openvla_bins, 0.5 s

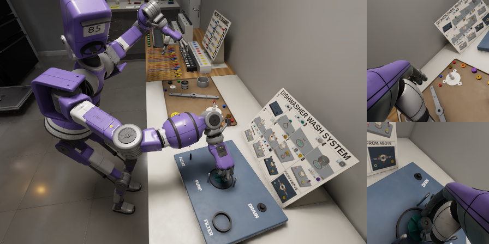R 154 198 749, 1 75 66, 39 60 -69, 23, tips 10 27 124, 24 64 125, 7 66 126, -10 43 56. L -47 -363 1005, 1 75 66, -100 -6 7, 96, tips 15 12 123, 21 -106 124, 4 -106 125, -13 -107 122. Base. Camera 730, -1 -75 -66

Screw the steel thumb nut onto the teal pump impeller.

128 129 128 127 28 38 96 131 126 128 128 133 128 127 131 127 128 126 135 128 128 128 128 128 128 255 128 128 128 128 128 128 128 128 128 128 128 128 128 128 128
